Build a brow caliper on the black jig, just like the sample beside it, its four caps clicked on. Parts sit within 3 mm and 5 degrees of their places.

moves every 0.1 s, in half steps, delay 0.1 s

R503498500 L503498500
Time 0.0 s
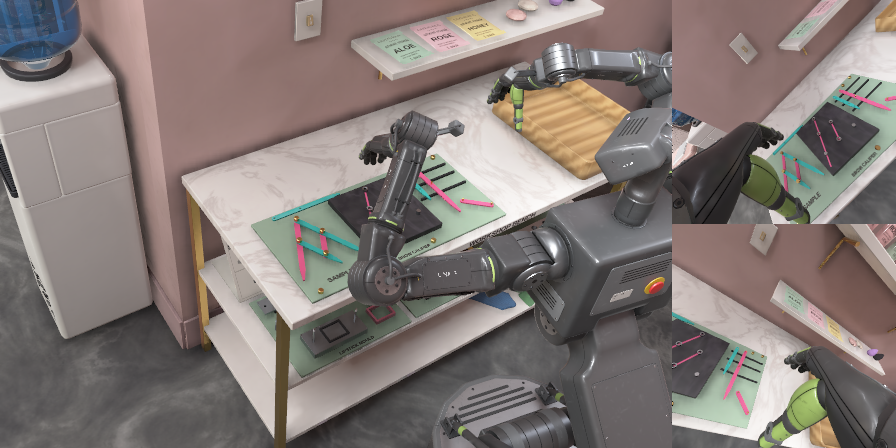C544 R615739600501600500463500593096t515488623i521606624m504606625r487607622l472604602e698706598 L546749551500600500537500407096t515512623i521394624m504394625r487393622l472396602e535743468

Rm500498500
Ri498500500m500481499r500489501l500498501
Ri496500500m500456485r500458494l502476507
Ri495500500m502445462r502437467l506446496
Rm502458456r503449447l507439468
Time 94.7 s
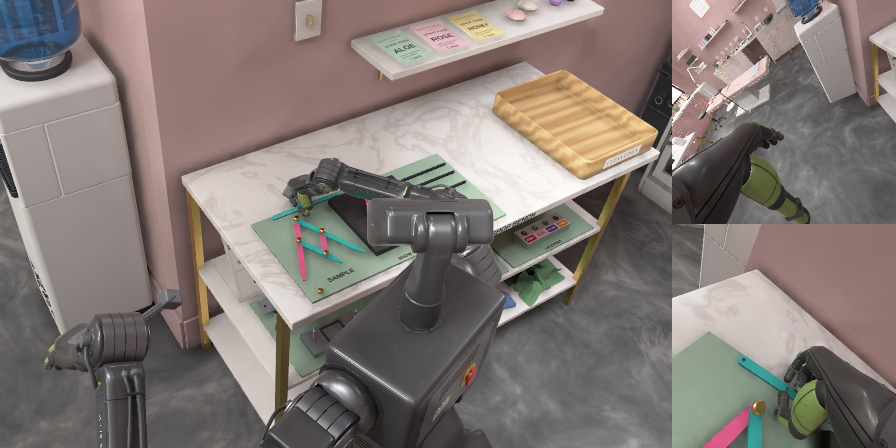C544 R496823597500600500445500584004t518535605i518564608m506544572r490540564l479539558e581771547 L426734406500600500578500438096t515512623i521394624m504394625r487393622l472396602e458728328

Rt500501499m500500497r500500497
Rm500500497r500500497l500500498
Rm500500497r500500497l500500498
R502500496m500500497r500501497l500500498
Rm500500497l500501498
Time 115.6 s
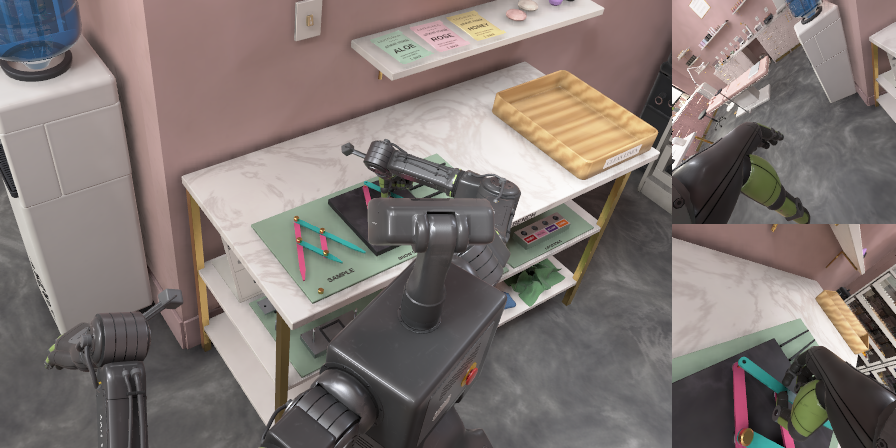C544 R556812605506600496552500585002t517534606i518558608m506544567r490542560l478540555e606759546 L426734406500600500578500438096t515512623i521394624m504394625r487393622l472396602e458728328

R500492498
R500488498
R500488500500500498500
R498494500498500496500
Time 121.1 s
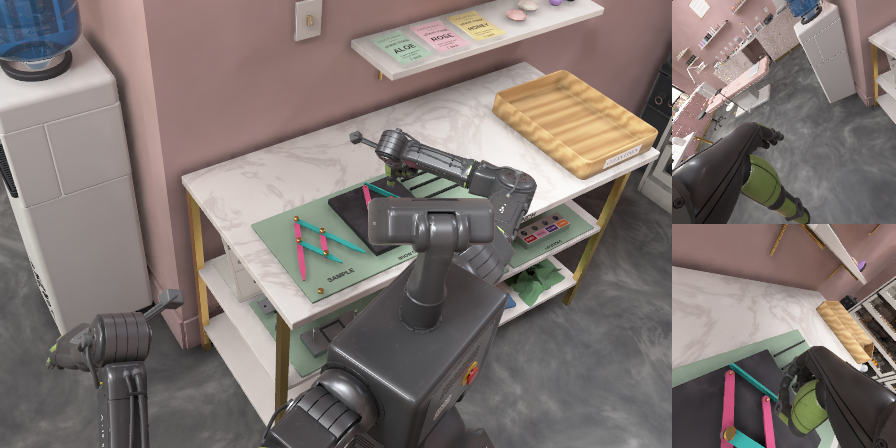C544 R559801607500600500545499589000t518540606i520551608m506544569r490541561l478540555e615753547 L428735407500600500578500438096t515512623i521394624m504394625r487393622l472396602e461728332

Rt500501499 B496456500
B496449500
R502500500 B496444500
B495441500
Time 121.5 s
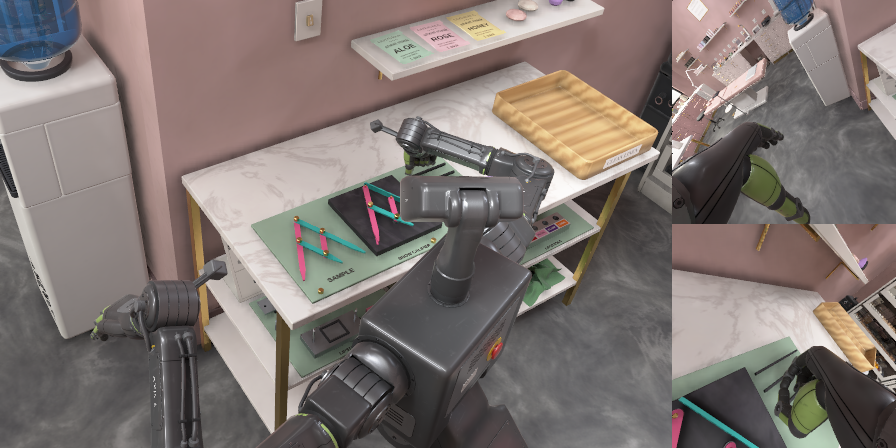C544 R574803624500600500545500589000t517539606i520551608m506544569r490541561l478540555e630753563 L444734424499600500578500438096t515512623i521394624m504394625r487393622l472396602e476728347

B495441500
B495446500
B496451500
B496459500
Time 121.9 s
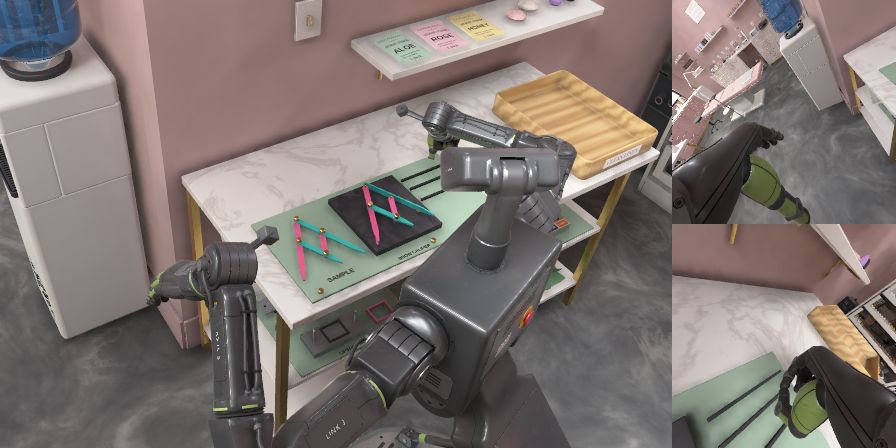C544 R591803642500600500545501589000t517539606i520551608m506544569r490541561l478540555e646753580 L461734442499600500578500438096t515512623i521394624m504394625r487393622l472396602e492728365

B497469500
B498480500
hold
hold
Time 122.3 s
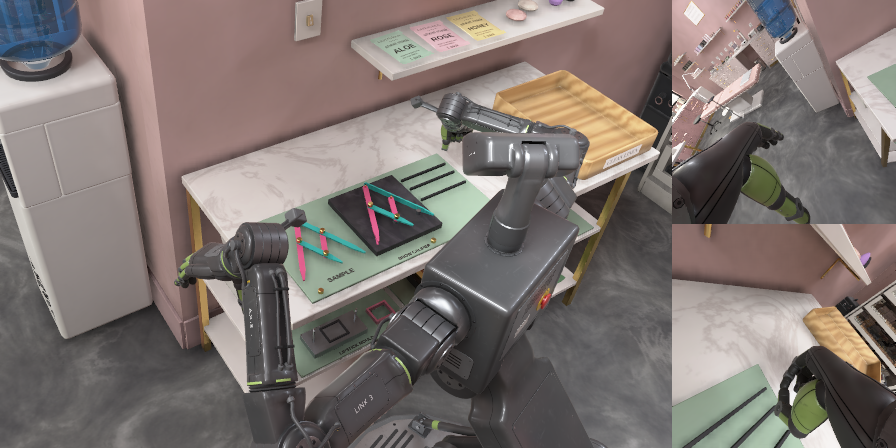C544 R598803648500600500545500589000t517539606i520551608m506544569r490541561l478540555e653753587 L467734449499600500578500438096t515512623i521394624m504394625r487393622l472396602e499729372

hold
hold
hold
hold
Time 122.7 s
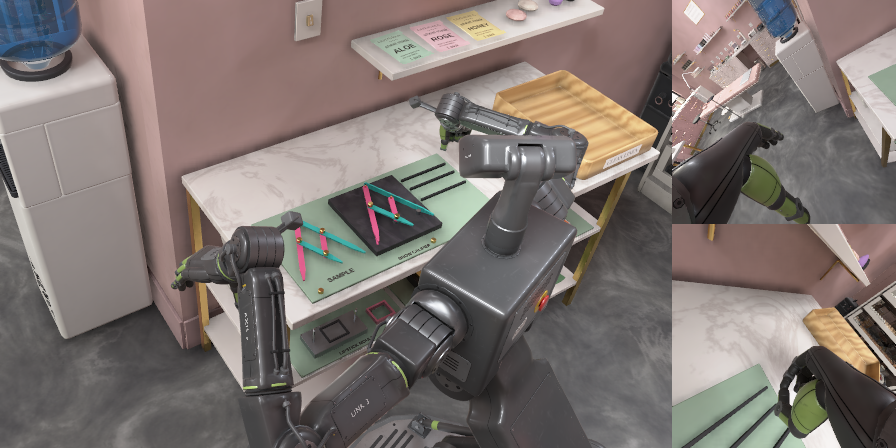C544 R597802648500600500545500589000t517539606i520551608m506544568r490541561l478540555e653753587 L466734448500600500578500438096t515512623i521394624m504394625r487393622l472396602e498728371

hold
hold
hold
R489500483500496500500
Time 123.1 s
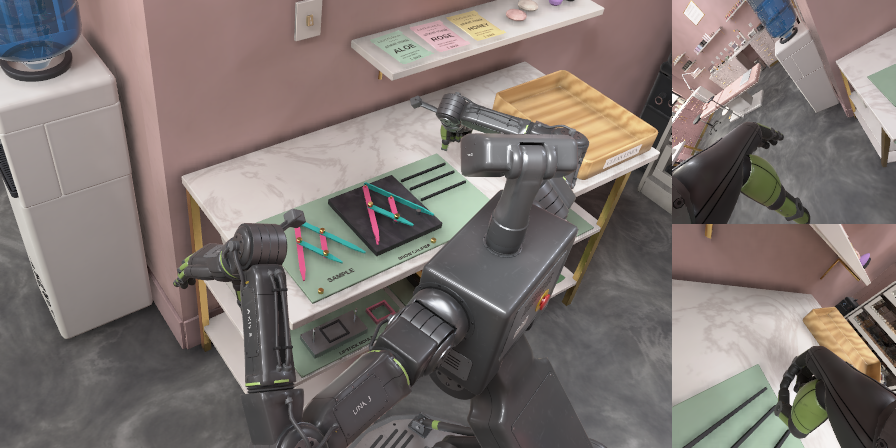C544 R597802648500600500545500589000t517539606i520551608m506544568r490541561l478540555e653753587 L467734448499600500578500438096t515512623i521394624m504394625r487393622l472396602e499728371

R478502470500490500500t500498500i500503500m500500501r500500501l501499501
R478502470500480500500t500493501i499510500m500500504r500500502l501499503
R482502475500470500500t500490500i498514500m500500505r500501503l501498503
R485502479500464500500t500491501i498512500m500500505r500500502
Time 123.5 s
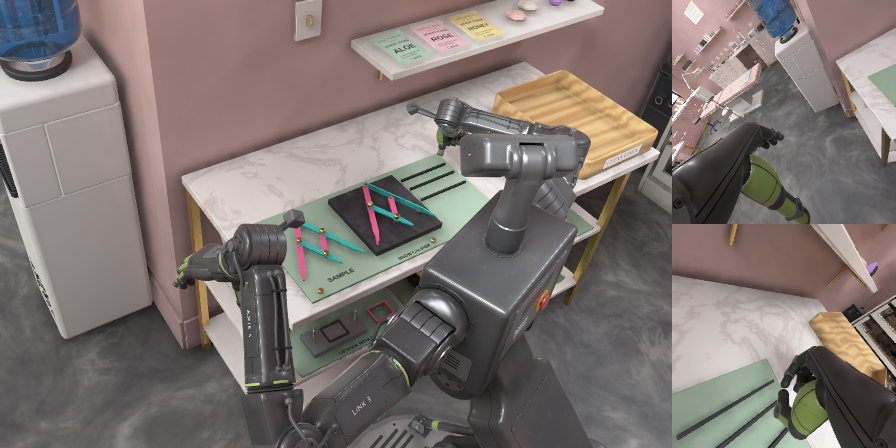C544 R593803642500600500532500595003t517533606i519560608m506543572r490541563l479539558e655751586 L467734448500600500578500438096t515512623i521394624m504394625r487393622l472396602e499728371

R485500481500460500500r500500502l500500502
R487500483500460500500t500498500m500500501
R487500483500462500500
R487502483500462500500r500499501
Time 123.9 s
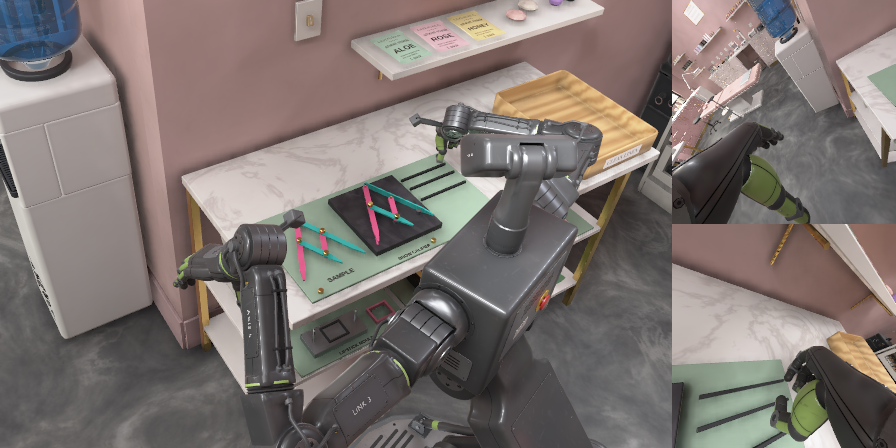C544 R590804638500600500504500600011t517528606i518566608m506543575r490541565l479539560e660745584 L467734448500600500578500438096t515512623i521394624m504394625r487393622l472396602e499728371

R487500483500462500500
R487500483500462502500r500499501
R487500485500462502500
R487502483500462500500
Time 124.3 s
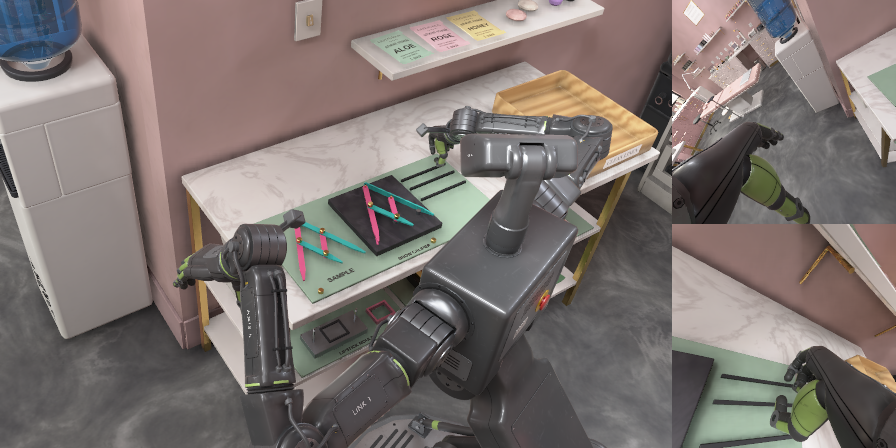C544 R587804635500600500479500598011t517528606i518566608m506543574r490540566l479539560e662740583 L467734448500600500578500438096t515512623i521394624m504394625r487393622l472396602e499728371

R487500483500462500500
R487500483500462500500
R487502483500462500500
R487502483500462500500
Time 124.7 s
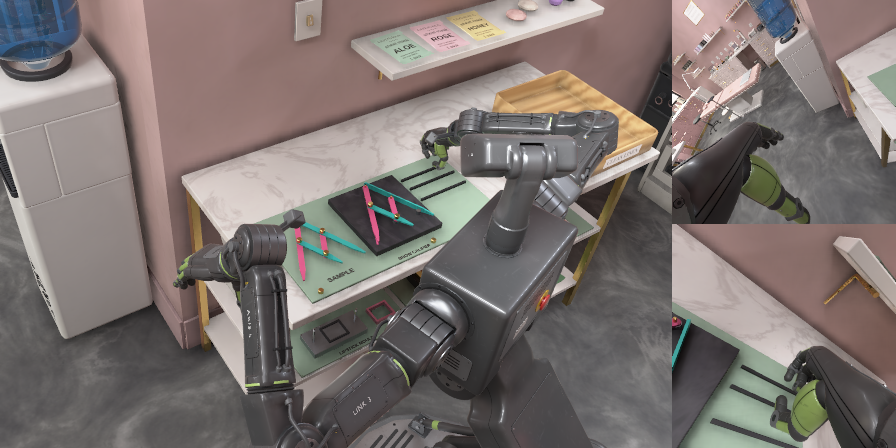C544 R584805631500600500449500586011t517528606i518566608m506543574r490540566l479539560e665735581 L467734448500600500578500438096t515512623i521394624m504394625r487393622l472396602e499728371

R489500483500462500500
R489500485500462500500
R487500485498462500500
R485502483498462500500
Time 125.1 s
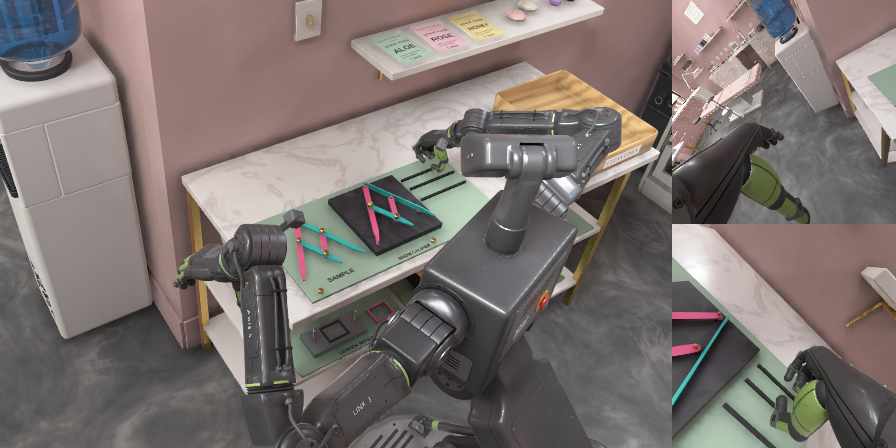C544 R582805628500600500427500568011t517528606i518566608m506543574r490540566l479539560e665733581 L467734448499600500578500438096t515512623i521394624m504394625r487393622l472396602e499728371

R487502481500462500500
R487502483500462500500
R487500483500460500500
R487500483500460500500
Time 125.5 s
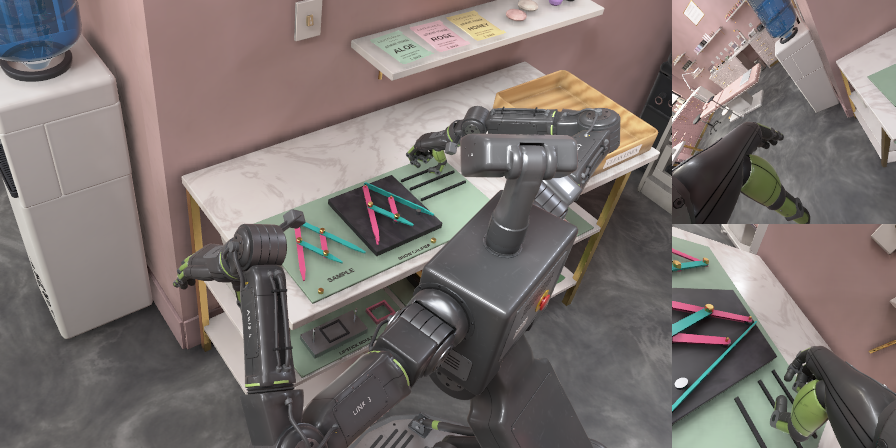C544 R579806624500600500411500545011t517528606i518566608m506543574r490540566l479539560e665735581 L467734448499600500578500438096t515512623i521394624m504394625r487393622l472396602e499728371

R487500483500462500500
R487502483500462500500
R487502483500460500500
R487502483500460500500
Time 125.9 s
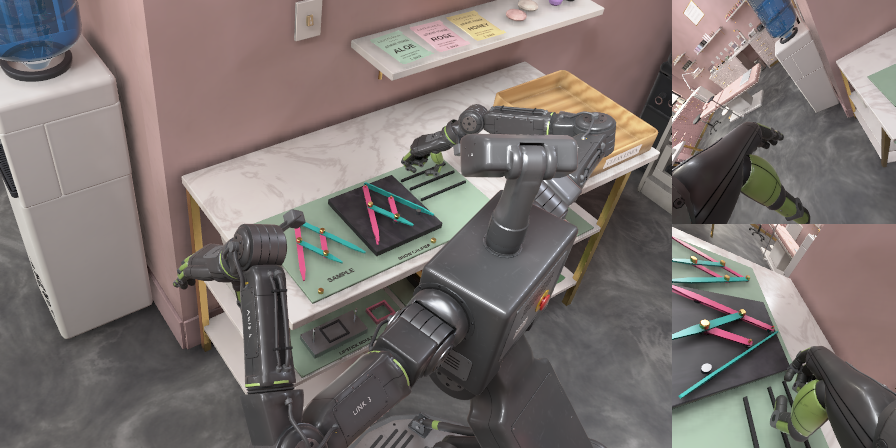C544 R576806620500600500402500517011t517528606i518566608m506543574r490540566l479539560e663739582 L467734448499600500578500438096t515512623i521394624m504394625r487393622l472396602e499728371

R487502483500462500500
R487502483500462500500
R487500483500462500500
R487500483500462500500
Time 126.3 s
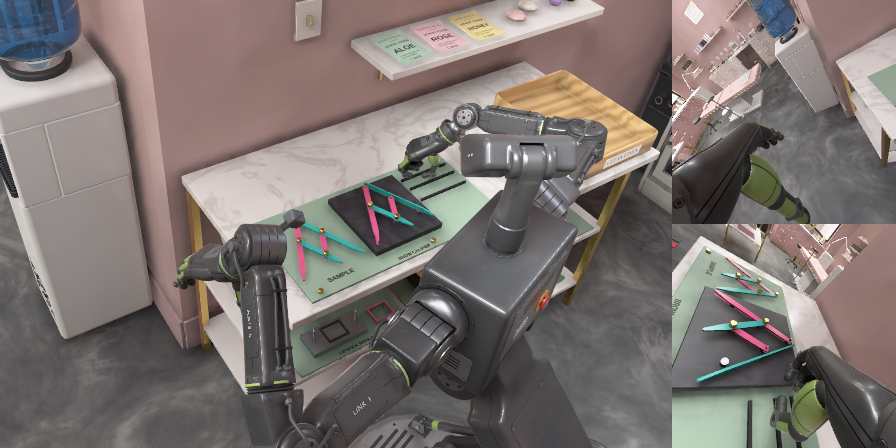C544 R573807617500600500401500489011t517528606i518566608m506543574r490540566l479539560e660746584 L467734448500600500578500438096t515512623i521394624m504394625r487393622l472396602e499728371

R487502483500462500500
R487502483500462500500
R489502483500462500500
R489500483500462500500
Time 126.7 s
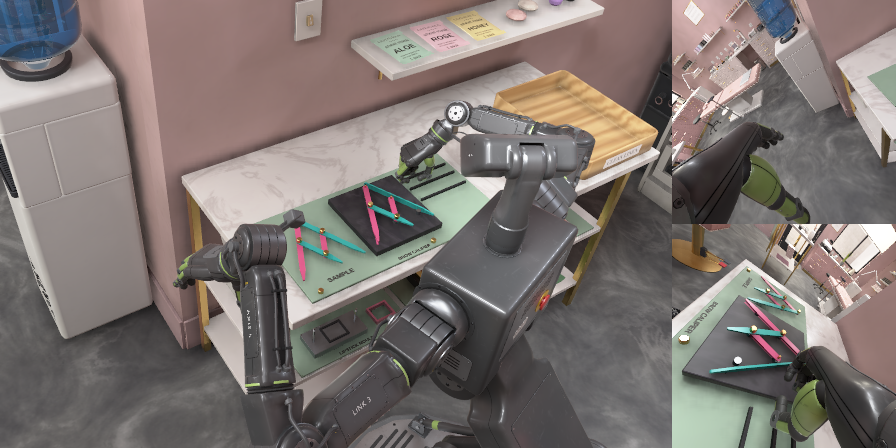C544 R571807613499600500408499461011t517528606i518566608m506543574r490540566l479539560e654753586 L467734448500600500578500438096t515512623i521394624m504394625r487393622l472396602e499728371

R487500483500462498500
R487500483500462498500
R487502483500462500500e465518510
R487502483500462500500
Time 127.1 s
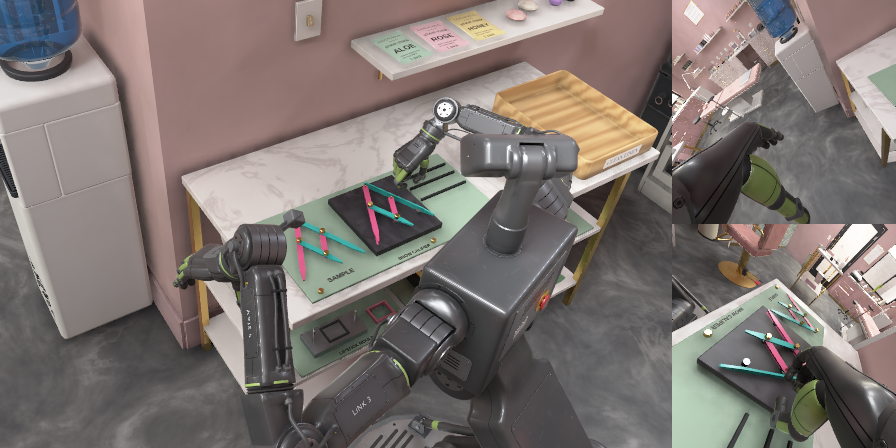C544 R568808610500600500423500436011t517528606i518566608m506543574r490540566l479539560e647759588 L467734448500600500578500438096t515512623i521394624m504394625r487393622l472396602e499728371

R487500481500462500500
R485502479500464500500
R485502479500468500500
R487502481500478500500
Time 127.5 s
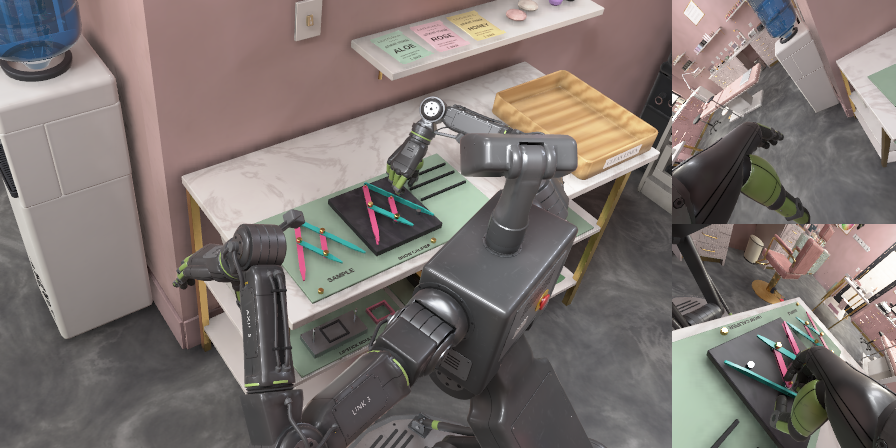C544 R565809606500600500443500418011t517528606i518566608m506543574r490540566l479539560e639762590 L466734448500600500578500438096t515512623i521394624m504394625r487393622l472396602e499728371

R491500487500490500500
hold
R500498498
R502498498500500500500
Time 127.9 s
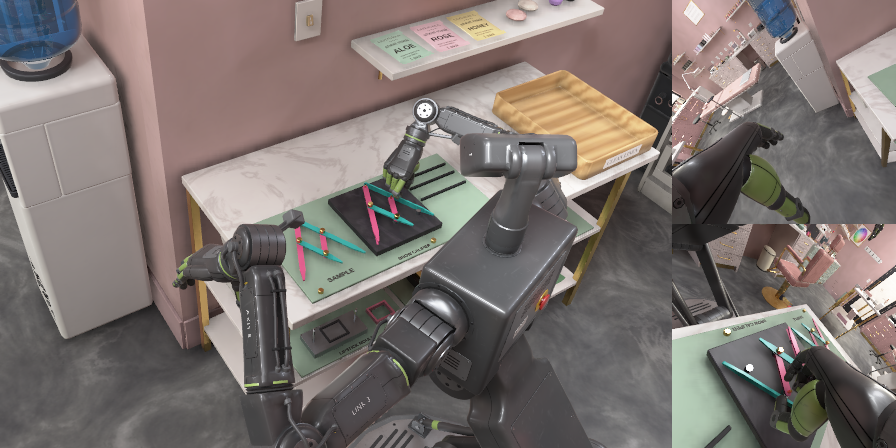C544 R564809604500600500447500415011t517528606i518566608m506543574r490540566l479539560e637763590 L466734448500600500578500438096t515512623i521394624m504394625r487393622l472396602e499728371

hold
R500498500
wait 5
R504500498500498500500
R506502496500494500500
R510504495500494500500
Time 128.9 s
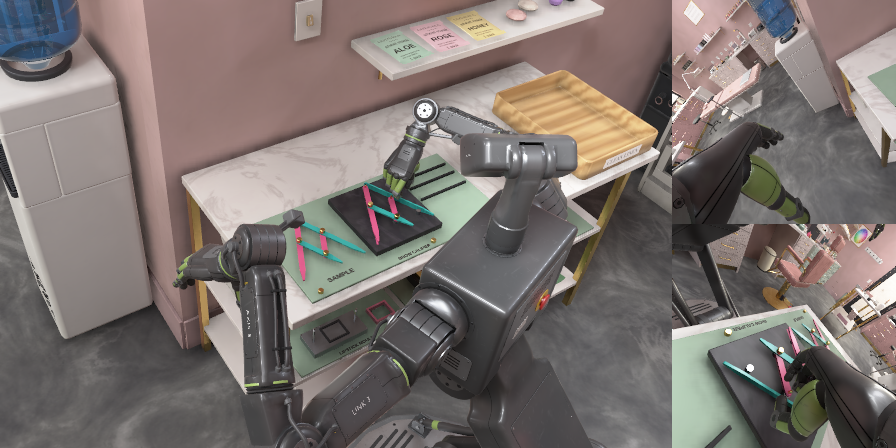C544 R564809604500600500448500414011t517528606i518566608m506543574r490540566l479539560e637763590 L466734448500600500578500438096t515512623i521394624m504394625r487393622l472396602e499728371

R510504495500496500500
R510504495
R508506497
R508506497
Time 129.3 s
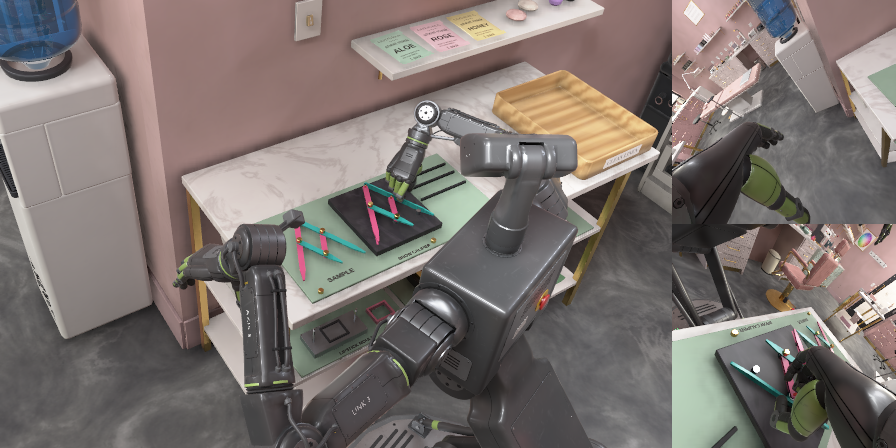C544 R566811603500600500450500414011t517528606i518566608m506543574r490540566l479539560e639763590 L466734448500600500578500438096t515512623i521394624m504394625r487393622l472396602e499728371

R508506497
R506508496
R504508496
R504510498
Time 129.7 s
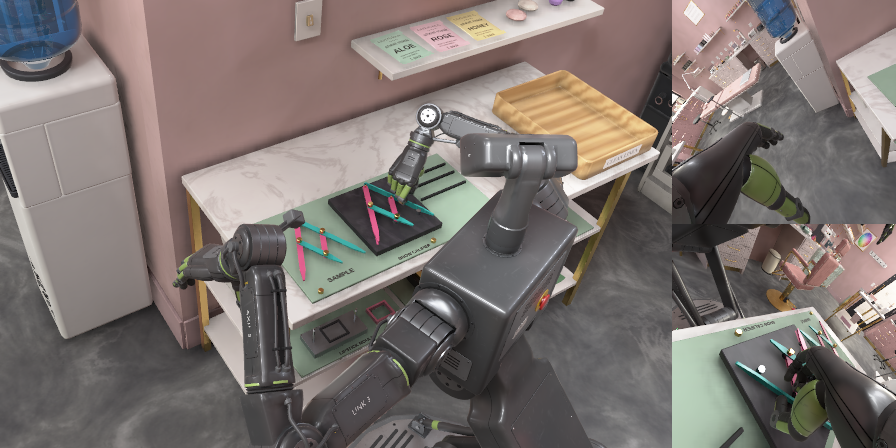C544 R567812602500600500450500414011t517528606i518566608m506543574r490540566l479539560e640763589 L467734448500600500578500438096t515512623i521394624m504394625r487393622l472396602e499728371

R502510498
R500510500
R500510500
R502508502
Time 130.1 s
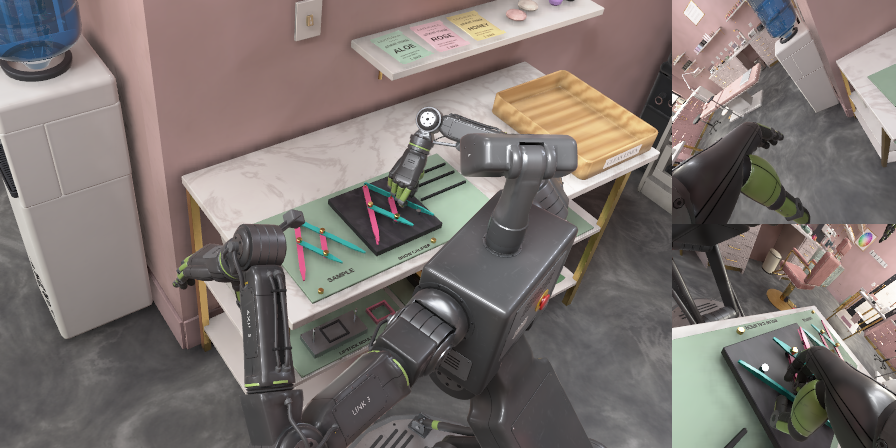C544 R567815602500600500450500414011t517528606i518566608m506543574r490540566l479539560e640764589 L466734448500600500578500438096t515512623i521394624m504394625r487393622l472396602e499728371

R504502504
R506498506
R505498508
R505498508
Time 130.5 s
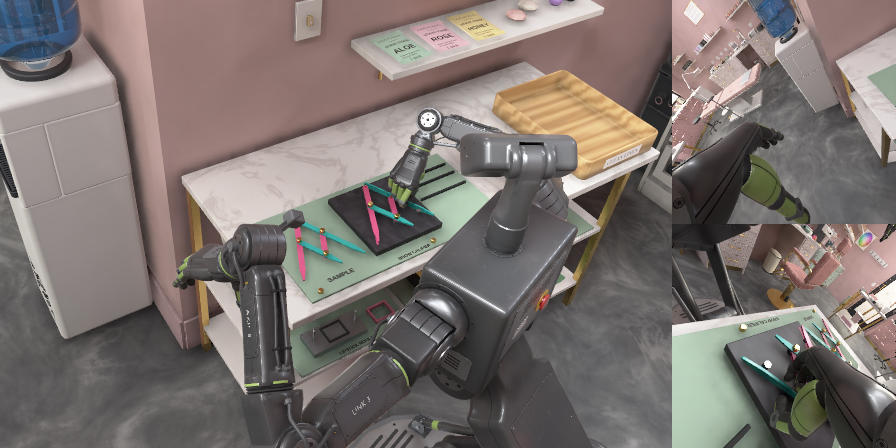C544 R568815603500600500450500414011t517528606i518566608m506543574r490540566l479539560e641764589 L466734448500600500578500438096t515512623i521394624m504394625r487393622l472396602e499728371

R505498508
R506498506
hold
hold
